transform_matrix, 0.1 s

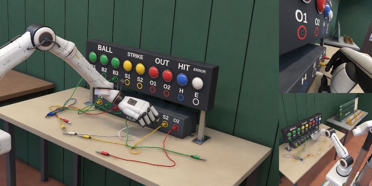R 811 -345 46, 51 -22 -83, 1 -96 26, 9, tips 25 45 155, 25 89 157, 9 61 105, -14 57 94, -30 56 85. Base. Camera -639 -1308 755, 77 56 -30, 60 -80 7
matrix: 0.862 0.007 0.507 0.811 0.140 -0.964 -0.224 -0.345 0.488 0.264 -0.832 0.046; gripper: 0.009; thumb: 0.025 0.045 0.155; index: 0.025 0.089 0.157; middle: 0.009 0.061 0.105; ring: -0.014 0.057 0.094; little: -0.030 0.056 0.085
base: 0.000 0.000 0.000

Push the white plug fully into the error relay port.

matrix: 0.862 0.007 0.508 0.811 0.140 -0.964 -0.224 -0.345 0.488 0.265 -0.832 0.041; index: 0.025 0.089 0.156; middle: 0.009 0.062 0.105
